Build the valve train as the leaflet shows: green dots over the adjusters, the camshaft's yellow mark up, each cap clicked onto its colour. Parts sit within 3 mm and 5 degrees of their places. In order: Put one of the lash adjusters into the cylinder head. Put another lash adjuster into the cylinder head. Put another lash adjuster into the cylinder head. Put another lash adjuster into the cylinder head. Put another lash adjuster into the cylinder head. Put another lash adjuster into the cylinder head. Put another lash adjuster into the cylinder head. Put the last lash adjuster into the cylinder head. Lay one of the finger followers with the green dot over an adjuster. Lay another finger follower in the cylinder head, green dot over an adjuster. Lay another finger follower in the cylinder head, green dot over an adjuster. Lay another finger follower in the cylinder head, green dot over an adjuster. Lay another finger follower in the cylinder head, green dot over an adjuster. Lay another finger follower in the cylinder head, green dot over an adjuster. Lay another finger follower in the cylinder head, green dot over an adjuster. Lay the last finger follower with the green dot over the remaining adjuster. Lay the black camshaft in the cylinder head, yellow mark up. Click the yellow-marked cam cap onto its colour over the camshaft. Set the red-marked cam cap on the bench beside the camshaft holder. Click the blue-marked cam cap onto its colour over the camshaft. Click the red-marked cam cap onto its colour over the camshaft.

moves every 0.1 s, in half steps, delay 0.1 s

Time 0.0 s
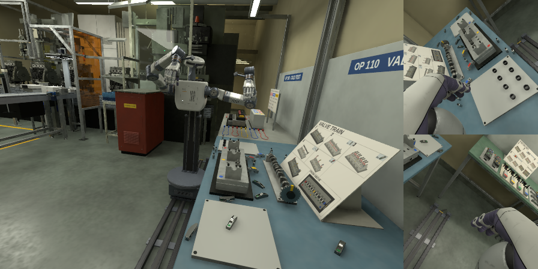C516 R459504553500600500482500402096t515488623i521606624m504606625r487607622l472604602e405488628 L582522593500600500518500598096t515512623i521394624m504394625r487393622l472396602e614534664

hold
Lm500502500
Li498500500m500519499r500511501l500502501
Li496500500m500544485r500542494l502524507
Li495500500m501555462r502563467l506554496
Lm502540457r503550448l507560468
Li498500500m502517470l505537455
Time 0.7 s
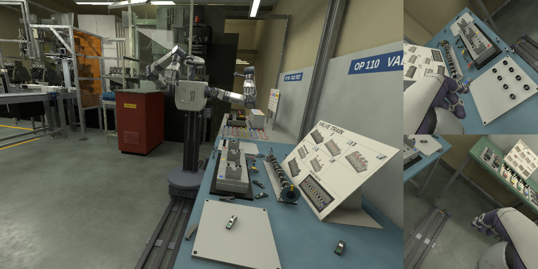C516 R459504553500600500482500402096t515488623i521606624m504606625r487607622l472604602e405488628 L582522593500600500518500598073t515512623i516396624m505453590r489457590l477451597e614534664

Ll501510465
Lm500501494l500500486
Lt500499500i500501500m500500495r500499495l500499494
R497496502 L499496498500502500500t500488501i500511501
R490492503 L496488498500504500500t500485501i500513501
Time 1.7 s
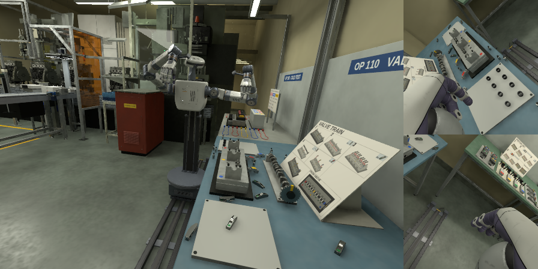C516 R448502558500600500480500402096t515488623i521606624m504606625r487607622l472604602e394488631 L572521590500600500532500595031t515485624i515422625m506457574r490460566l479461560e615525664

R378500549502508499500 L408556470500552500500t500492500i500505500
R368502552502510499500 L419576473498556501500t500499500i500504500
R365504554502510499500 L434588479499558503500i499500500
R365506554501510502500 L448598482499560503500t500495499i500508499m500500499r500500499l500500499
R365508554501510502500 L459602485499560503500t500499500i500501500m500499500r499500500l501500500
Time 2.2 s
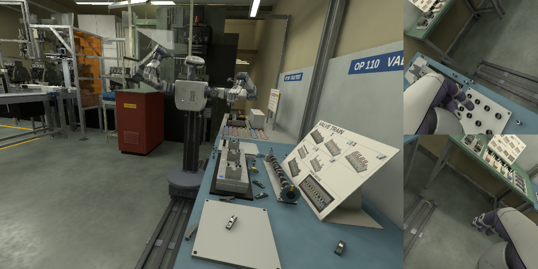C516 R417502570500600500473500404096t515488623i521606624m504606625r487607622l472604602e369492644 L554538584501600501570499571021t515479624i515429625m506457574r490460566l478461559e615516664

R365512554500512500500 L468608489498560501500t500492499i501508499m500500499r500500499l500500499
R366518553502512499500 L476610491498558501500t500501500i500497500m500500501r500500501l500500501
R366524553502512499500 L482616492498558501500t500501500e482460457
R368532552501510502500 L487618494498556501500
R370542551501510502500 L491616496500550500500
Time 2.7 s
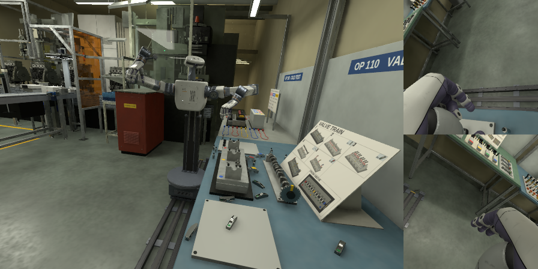C516 R385507583500600500464500407096t515488623i521606624m504606625r487607622l472604602e350500664 L548565582500600500595500530019t515477624i516429625m506457574r490460567l478461560e612506656

R373550552501510502500 L494602497500540500500r500500499
R380564548500510500500 L496580498498528501500
R387580545500510500500 L500556500498518501500
R410592537500510500500 L500534500498510501500
R437594528500508500500 L501518502
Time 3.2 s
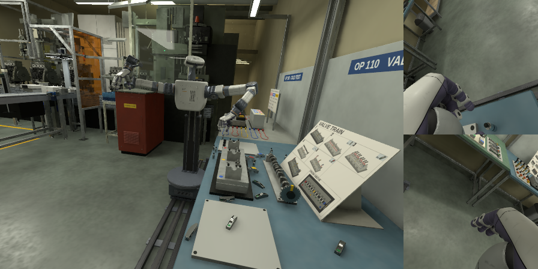C516 R358523594500600500456500410096t515488623i521606624m504606625r487607622l472604602e339512685 L547583582500600500600500508019t515477624i515429625m506457574r490460566l478461560e607505647

R462584515 L500510500
R479568508500504500500
R492546502
R498532501
R500518500
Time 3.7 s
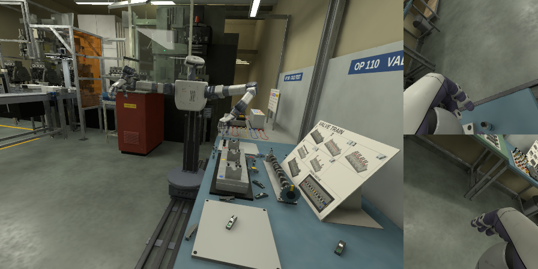C516 R352538597500600500454500411096t515488623i521606624m504606625r487607622l472604602e337517693 L547584582500600500600500508019t515477624i515429625m506457574r490460566l478461560e607505646

hold
R500500500
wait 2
R500500500 L500514500t500496500i500503500
L500528500
L500536500t500496500i500503500
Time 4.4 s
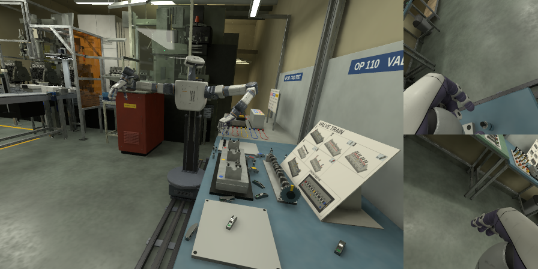C516 R352539597500600500454500411096t515488623i521606624m504606625r487607622l472604602e337517694 L547586582500600500600500508016t515475624i516431625m506457574r490460566l478461560e607505646

L500534500t500501500i500499500
L500526500t500493499i500507499m500500499r500500499l501500499
L500520500t500499500i500503500m500499500r500500501
L500512500t501492498i501508498m500500499r500500499
Lt500502501i500498501m500500501r500500501
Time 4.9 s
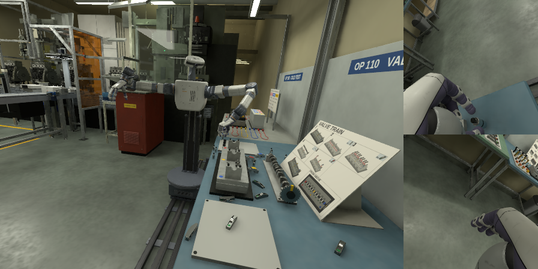C516 R352539597500600500453500411096t515488623i521606624m504606625r487607622l472604602e337517694 L547592582500600500600500508010t515471624i516435625m506456574r490460566l479461559e606506644

L500502500t500494499i500506499m500500499r500500499l500500499
Lt501488497i501512497m500500497r500500497l500500497
Lt499504501i499498501m500500501r500500501l500500501
Li499492502m500500502r500500502
Lt499510502i499491502r500500502l500500502
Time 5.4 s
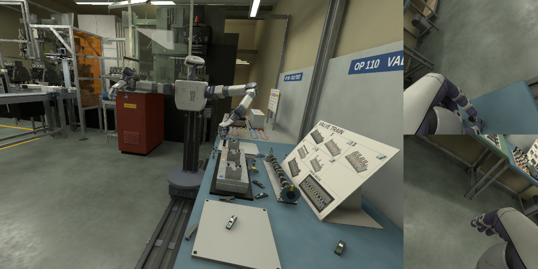C516 R352539597500600500454500411096t515488623i521606624m504606625r487607622l472604602e337517694 L547592582500600500600500508008t515470624i515436625m506457574r490460566l479461559e606507643

Lt500504500i499497500
Lt500494500i500504500
Lt500492500i500506500
Li500506500
Lt501494500i501506500
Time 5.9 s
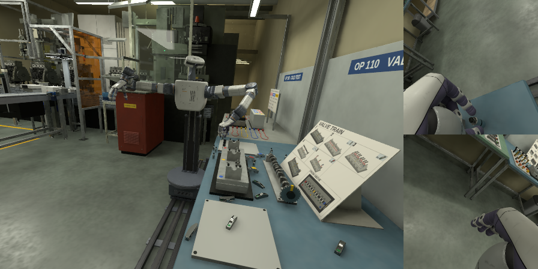C516 R352539597500600500454500411096t515488623i521606624m504606625r487607622l472604602e337517694 L547592582500600500600500508004t515467625i515438626m507456575r490460566l479461560e606507643

Lt500495500i501506500
Lt500494500i501506500
Lt500496498i500505498m500500499
Lt501491496i501509496m500500497r500499498l500500498
Lt501488495i502512495r500500497l501500497
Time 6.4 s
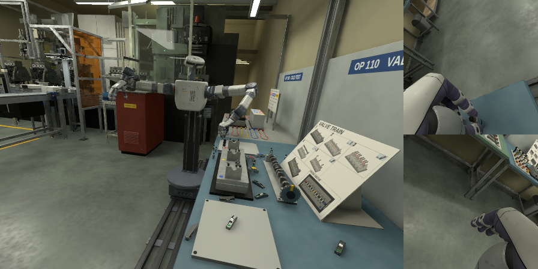C516 R352539597500600500454500411096t515488623i521606624m504606625r487607622l472604602e337517694 L547592582500600500600500508001t515465625i516442626m507456573r490460566l479461559e606507643

L500494500t502488496m500500497r500500497
L500486500m500500497r500500497l501499497
L500470500m500500497r500500497
L500454500m500500497r500500497l500500498
L500432500m500500497r500500497l500500498
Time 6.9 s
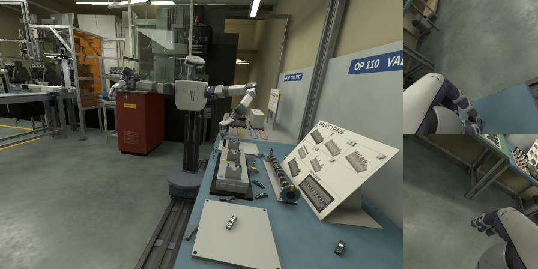C516 R352539597500600500454500411096t515488623i521606624m504606625r487607622l472604602e337517694 L547587582500600500600500508000t515464624i516442625m507456569r490460561l479460555e607506645

L500416500
L500398500m500500497r500499497l500499498
L500384500
L500382500m500500497l500499498
L500386500r499499499
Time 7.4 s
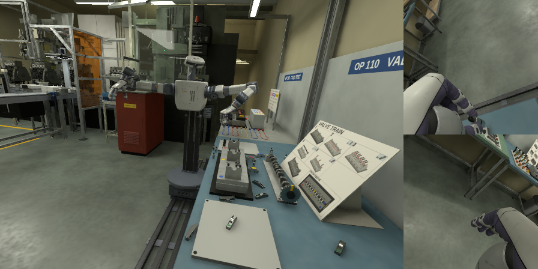C516 R352539597500600500454500411096t515488623i521606624m504606625r487607622l472604602e337517694 L548563582500600499600500508000t515464624i516442625m507456565r491459557l479459552e609502651

L500408500
L500428500
L500450500m500499499r500499499
L500462500
L499476498
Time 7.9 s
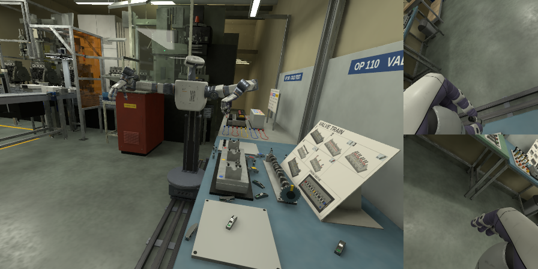C516 R352539597500600500453500411096t515488623i521606624m504606625r487607622l472604602e337517694 L548547582500600500600500508001t515464624i516442625m507455563r490458556l478459551e608498653

hold
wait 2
L500500500
hold
B503500502
B510500505
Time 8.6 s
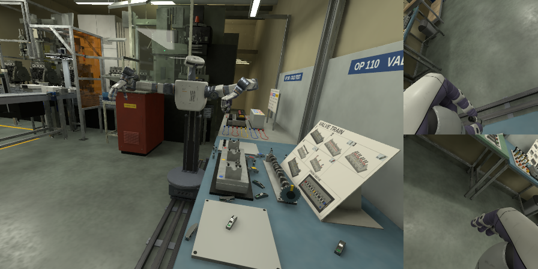C516 R352539597500600500454500411096t515488623i521606624m504606625r487607622l472604602e337517694 L547545581500600500600500508001t515464624i516442625m507455563r490458556l478459551e608497652

B520500509
B530500513
B538500518
B546500521
B553499525
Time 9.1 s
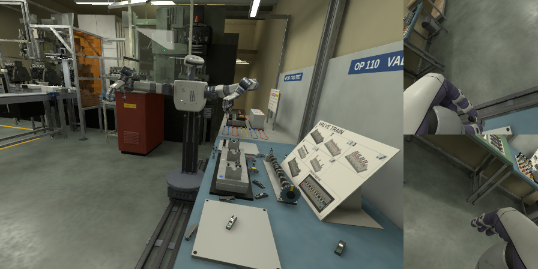C516 R355539578500600499458500409096t515488623i521606624m504606625r487607622l472604602e336517670 L551545572500600500599500512001t515464624i516442625m507455563r490458556l478459551e608497644

B559497527
B563495530
B569494532
B571493533
B574491534
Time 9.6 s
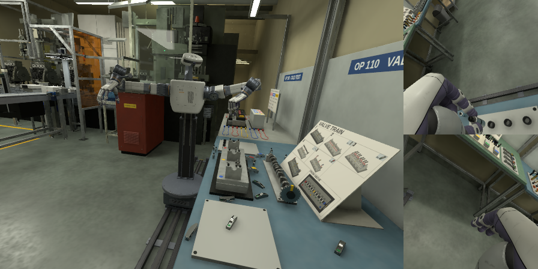C516 R362539534500600500467500406096t515488623i521606624m504606625r487607622l472604602e333517622 L558545548500600499597500523001t515464624i516442625m507455563r490458556l478459551e607497625

B573489535
B573487535
B569486533
B566485531
R501498502500500500500 B561484530
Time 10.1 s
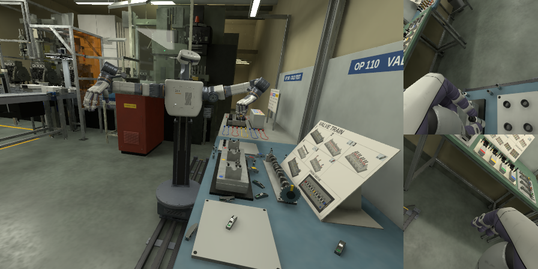C516 R373539485500600500479500402096t515488623i521606624m504606625r487607622l472604602e333517570 L565545522500600500594500534001t515464624i516442625m507455563r490458556l478459551e604497605

B557484528
B550485524
B543486521
B535488517
B527491514
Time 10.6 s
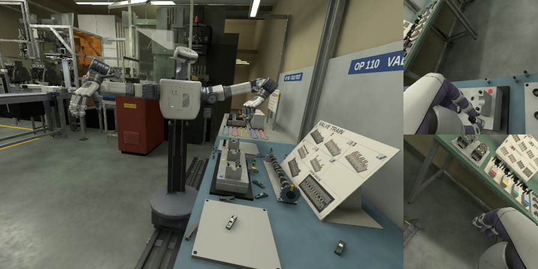C516 R382539449500600500488500401096t515488623i521606624m504606625r487607622l472604602e334517533 L570545504500600500591500543001t515464624i516442625m507455563r490458556l478459551e601497591

B517493509
Lt503488496r500499500 B509496505
L499498505
hold
hold
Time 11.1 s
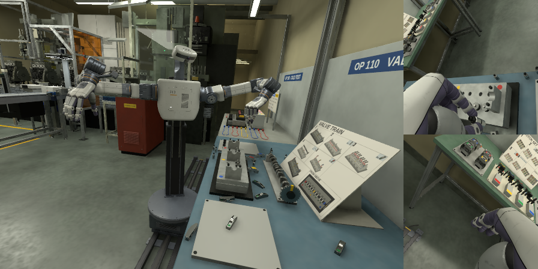C516 R384539441500600500490500401096t515488623i521606624m504606625r487607622l472604602e334517526 L571545500500600500590500545001t515464624i516442625m507455563r490457556l478459551e600497589

hold
hold
L496494498
L491486496500502500500
L475486489500506500500
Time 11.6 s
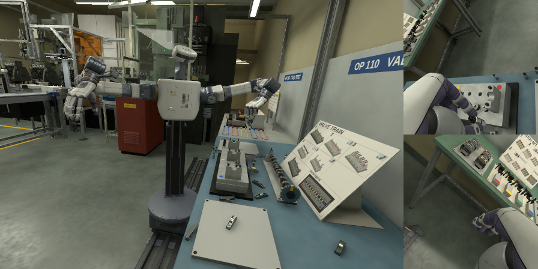C516 R384539441500600500490500401096t515488623i521606624m504606625r487607622l472604602e334517526 L570545500500600500590500545001t516464624i516442625m507455563r490457556l478459551e600497588

L457492479500510500500
L436504466500514500500
L422516458500518500500
L413542454500524500500
L414568456500530500500
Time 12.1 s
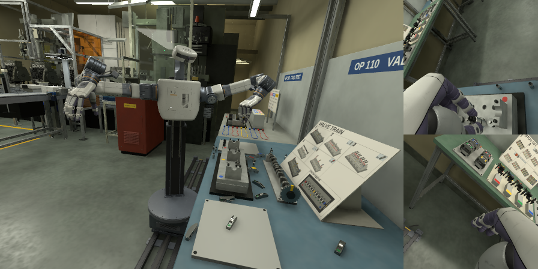C516 R384539441500600500490500401096t515488623i521606624m504606625r487607622l472604602e334517526 L557545494500600500594500535000t516464624i516442625m507455563r490457556l478459551e596489576

L430596464500532500500
L450608474501528502500
L473606486499522503500
L486592492498518501500
L496566498
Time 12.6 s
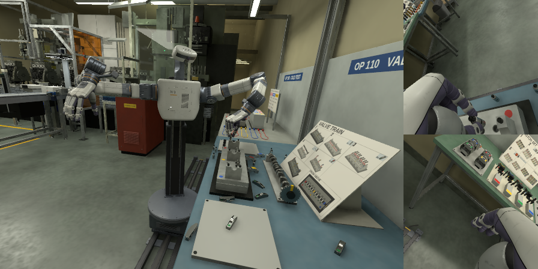C516 R384539441500600500490500401096t515488623i521606624m504606625r487607622l472604602e334517526 L544567487500600501599500513000t516464624i516442625m507455563r490457556l478459551e593494558

L498544501498506501500
L500524500
L500514500
hold
hold
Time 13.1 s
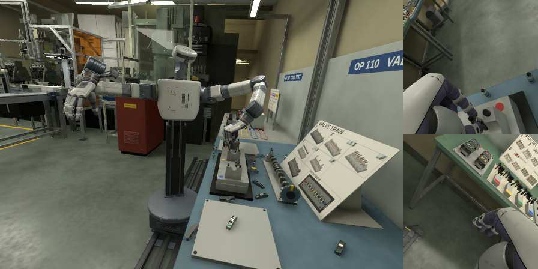C516 R384539441500600500490500401096t515488623i521606624m504606625r487607622l472604602e334517526 L544576487499600500600501509000t516464624i516442625m507455563r490457556l478459551e593497556

hold
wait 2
L503500501
L505502501499500505500
L507506500500500507500
L505510501
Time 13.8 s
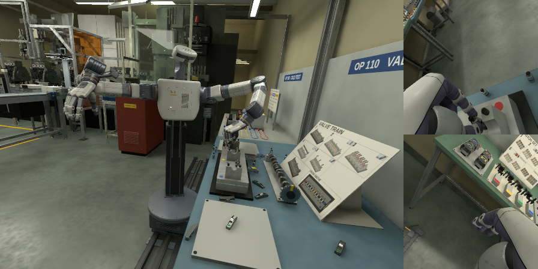C516 R384539441500600500490500401096t515488623i521606624m504606625r487607622l472604602e334517526 L544576487497600500600503509000t516464624i516442625m507455563r490457556l478459551e594498556

L503512501
L500510500
L499510498
L500510500
L500514500
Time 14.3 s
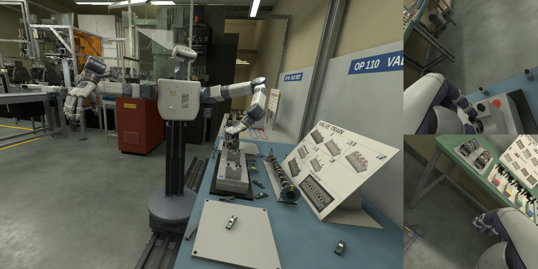C516 R384539441500600500490500401096t515488623i521606624m504606625r487607622l472604602e334517526 L544579487496600500600504509000t516464624i516442625m507455563r490457556l478459551e594499556

L501512502t501489496
L500510500
hold
hold
hold
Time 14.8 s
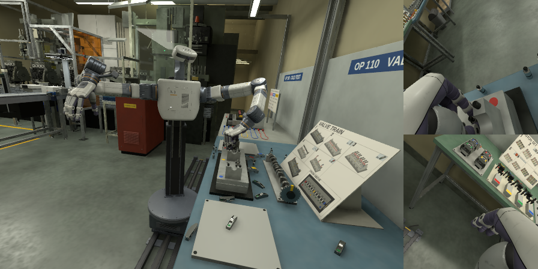C516 R384539441500600500490500401096t515488623i521606624m504606625r487607622l472604602e334517526 L544581487496600500600504509001t515464624i516442625m507455563r490457556l478459551e594500555

Lt501491497i501508497
Lt500497499i500503499
L500498500t500501500i500499500
Lt500503500i500497500
Lt500505500i499495500
